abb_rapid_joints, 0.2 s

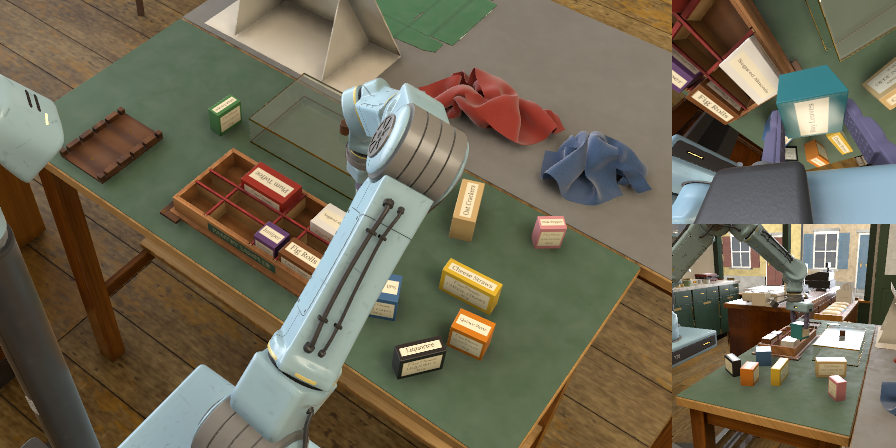R joints 6 45 40 97 -52 60 -35, 566 184 142, 1 1 -100, 93 -38 0, 54. Torso joints 583. Base. Camera -264 -338 1219, 53 37 -76, 60 -80 3
MoveAbsJ [6.2,44.9,40.3,97.1,-51.8,59.6,-34.9], vmax, fine, tool0;
g_MoveTo 54.4;
Set_torso [582.5];
Set_base [0.0,0.0,0.0];

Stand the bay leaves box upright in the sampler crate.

MoveAbsJ [1.7,45.0,41.6,98.1,-53.0,59.5,-37.2], vmax, fine, tool0;
g_MoveTo 45.1;
Set_base [0.0,-0.2,0.0];
